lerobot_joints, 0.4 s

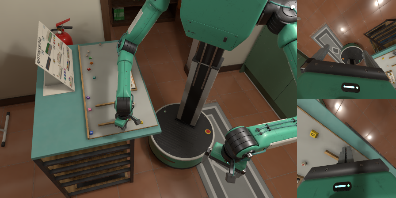R joints 18 26 -39 84 -150 83 119, 532 -245 34, 1 0 -100, 100 5 1, 3. L joints 57 41 -61 93 66 -95 44, 630 246 303, 0 0 -100, 0 -100 0, 110. Torso joints 888. Base. Camera 1039 115 1063, -57 -26 -78, -48 87 6
{"right_j1.pos": 18.2, "right_j2.pos": 26.2, "right_j3.pos": -39.0, "right_j4.pos": 84.2, "right_j5.pos": -149.6, "right_j6.pos": 83.3, "right_j7.pos": 118.5, "right_grip.pos": 3, "left_j1.pos": 56.7, "left_j2.pos": 41.4, "left_j3.pos": -61.3, "left_j4.pos": 93.3, "left_j5.pos": 65.6, "left_j6.pos": -95.4, "left_j7.pos": 44.1, "left_grip.pos": 100, "t1.pos": 887.9, "forward.pos": 0.0, "left.pos": 0.0, "turn_left.pos": 0.0}

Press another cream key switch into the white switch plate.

{"right_j1.pos": 18.1, "right_j2.pos": 26.7, "right_j3.pos": -38.9, "right_j4.pos": 85.7, "right_j5.pos": -149.4, "right_j6.pos": 84.3, "right_j7.pos": 119.0, "right_grip.pos": 0, "left_j1.pos": 56.7, "left_j2.pos": 41.4, "left_j3.pos": -61.3, "left_j4.pos": 93.3, "left_j5.pos": 65.6, "left_j6.pos": -95.4, "left_j7.pos": 44.2, "left_grip.pos": 100, "t1.pos": 887.9, "forward.pos": 0.0, "left.pos": 0.0, "turn_left.pos": 0.0}
